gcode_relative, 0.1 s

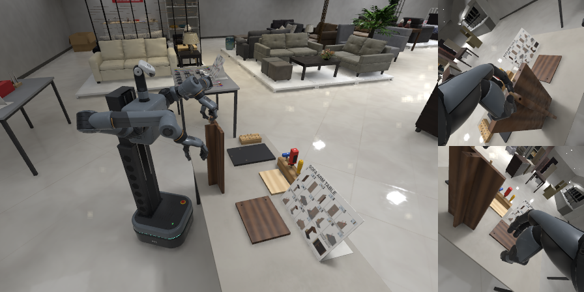R 496 -343 1157, 2 0 -100, 82 58 2, 45, tips 17 16 124, 26 78 124, 6 78 124, -15 78 121. L 491 -65 1214, 0 1 -100, -100 5 0, 0, tips 17 -35 107, 25 -54 109, 6 -44 67, -13 -41 59. Base. Camera 831 -1157 1799, -21 80 -56, 97 25 -1

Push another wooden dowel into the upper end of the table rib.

T2 G91 G1 X-0.7 Y2.6 Z-4.5
